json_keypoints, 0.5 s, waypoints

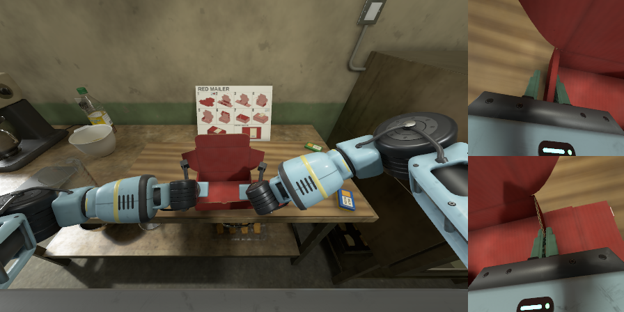R 501 -71 917, 69 2 -73, 3 -100 0, 3. L 507 149 920, 67 6 -74, 4 -100 -5, 24. Base. Head 0 42. Camera 121 0 1429, 74 0 -67, 0 -100 0
{"right": {"points": [418.5, -73.5, 1004.5, 500.4, -59.2, 917.1, 501.1, -82.3, 917.1]}, "left": {"points": [425.9, 141.5, 1008.1, 507.5, 127.1, 918.6, 506.0, 171.0, 920.9]}, "base": [0.0, 0.0, 0.000], "head": [0.000, 0.734]}

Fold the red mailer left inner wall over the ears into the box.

{"right": {"points": [418.0, -80.5, 996.6, 500.8, -67.0, 910.1, 501.6, -88.5, 910.2]}, "left": {"points": [428.6, 147.8, 1009.4, 510.3, 140.2, 919.6, 508.1, 179.8, 923.0]}, "base": [-0.1, -0.1, 0.000]}
